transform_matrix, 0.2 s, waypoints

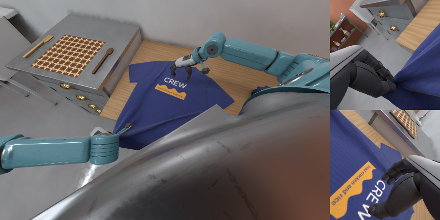R 426 -326 909, 0 -1 -100, 80 60 0, 60, tips 15 9 124, 21 84 126, 4 84 125. L 320 125 871, 0 0 -100, -85 -52 0, 0, tips 16 -35 125, 22 -50 126, 6 -51 125. Base. Head -32 65. Camera 109 -32 1373, 37 -22 -90, -52 -85 0
right matrix: -0.596 0.803 0.002 0.426 0.803 0.596 -0.005 -0.326 -0.006 -0.001 -1.000 0.909; gripper: 0.060; thumb: 0.015 0.009 0.124; index: 0.021 0.084 0.126; middle: 0.004 0.084 0.125
left matrix: 0.520 -0.854 0.004 0.320 -0.854 -0.520 -0.002 0.125 0.004 -0.002 -1.000 0.871; gripper: 0.000; thumb: 0.016 -0.035 0.125; index: 0.022 -0.050 0.126; middle: 0.006 -0.051 0.125
base: 0.000 0.000 0.000
head: -0.551 1.127

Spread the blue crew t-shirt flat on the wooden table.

right matrix: -0.595 0.803 0.003 0.426 0.803 0.595 -0.004 -0.326 -0.005 0.000 -1.000 0.896; gripper: 0.061; index: 0.021 0.085 0.126; middle: 0.004 0.085 0.125
left matrix: 0.520 -0.854 0.004 0.320 -0.854 -0.520 -0.001 0.125 0.003 -0.003 -1.000 0.871; thumb: 0.020 -0.074 0.104; index: 0.018 -0.026 0.112; middle: 0.005 -0.038 0.118
